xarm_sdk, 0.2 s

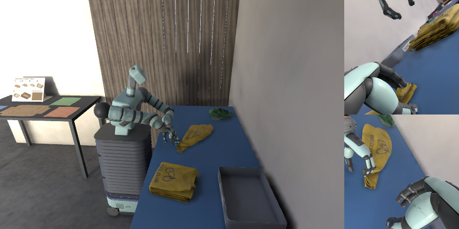R 414 -342 162, 0 0 -100, 88 48 0, 30, tips 12 18 104, 18 60 106, 4 61 106. L 433 -188 35, 19 -38 -90, -64 65 -41, 34, tips 13 -16 105, 18 -62 105, 4 -62 105. Base. Camera 550 -1417 848, -10 90 -42, 100 10 -2
right.set_servo_cartesian([414.1, -342.3, 162.0, 179.9, -0.1, 118.8])
right.set_gripper_position(313)
right.move_thumb(12.4, 18.2, 104.3)
right.move_index(18.2, 60.1, 105.6)
right.move_middle(3.6, 60.8, 105.7)
left.set_servo_cartesian([433.4, -188.5, 35.2, -155.7, -6.7, -138.5])
left.set_gripper_position(354)
left.move_thumb(13.2, -16.0, 104.6)
left.move_index(17.9, -62.0, 105.2)
left.move_middle(3.6, -62.4, 105.2)
base.move(0.0, 0.0, 0.0)

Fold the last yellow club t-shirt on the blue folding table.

right.set_servo_cartesian([415.0, -342.2, 162.2, 179.9, -0.2, 118.3])
right.set_gripper_position(327)
right.move_thumb(12.4, 17.3, 104.3)
right.move_index(18.2, 61.0, 105.6)
right.move_middle(3.6, 60.9, 105.6)
left.set_servo_cartesian([427.8, -174.0, 60.2, -158.5, -5.6, -134.2])
left.set_gripper_position(351)
left.move_thumb(13.2, -15.3, 104.7)
left.move_index(17.8, -61.7, 105.1)
left.move_middle(3.6, -62.2, 105.1)
